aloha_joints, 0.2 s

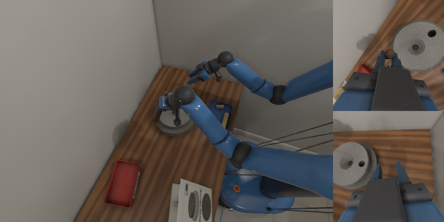R joints -2 17 101 14 -75 -17, 663 -142 157, 66 25 -71, 36 -93 0, 42. L joints -9 31 96 -4 -95 -47, 686 134 215, 53 -2 -85, -69 -59 -42, 22. Torso joints 652. Base. Camera 428 429 861, 31 -39 -87, -86 -51 -8
[-0.158, 0.536, 1.678, -0.068, -1.656, -0.817, 0.24, -0.039, 0.290, 1.770, 0.238, -1.312, -0.302, 0.45, 0.652, 0.000, 0.000, 0.000]

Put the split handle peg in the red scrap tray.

[-0.098, 0.533, 1.638, -0.176, -1.640, -0.950, 0.00, -0.040, 0.290, 1.770, 0.237, -1.312, -0.301, 0.45, 0.652, 0.000, 0.000, 0.000]
